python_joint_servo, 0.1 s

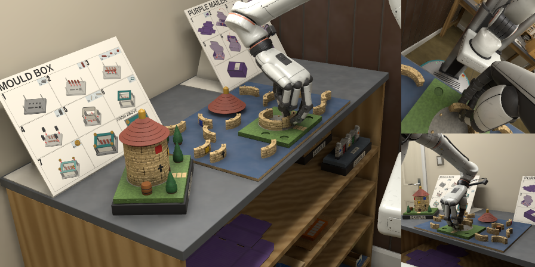R joints 10 23 96 -40 121 140, 470 -87 54, 0 1 -100, -98 21 0, 5, tips 21 53 177, 34 79 179, 9 79 178, -15 61 79, -31 60 72. Torso joints 430. Base. Camera 31 1316 708, 41 -80 -43, -90 -43 -6
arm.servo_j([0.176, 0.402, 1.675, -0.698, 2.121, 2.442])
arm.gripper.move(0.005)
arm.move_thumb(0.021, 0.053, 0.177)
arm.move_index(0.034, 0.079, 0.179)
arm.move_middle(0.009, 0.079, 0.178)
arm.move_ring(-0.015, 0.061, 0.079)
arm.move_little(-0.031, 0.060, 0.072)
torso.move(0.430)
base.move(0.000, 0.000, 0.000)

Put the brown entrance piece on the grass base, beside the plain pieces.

arm.servo_j([0.178, 0.407, 1.681, -0.685, 2.097, 2.452])
arm.gripper.move(0.000)
arm.move_thumb(0.022, 0.066, 0.173)
arm.move_index(0.032, 0.071, 0.176)
arm.move_middle(0.008, 0.074, 0.175)
arm.move_ring(-0.015, 0.062, 0.079)
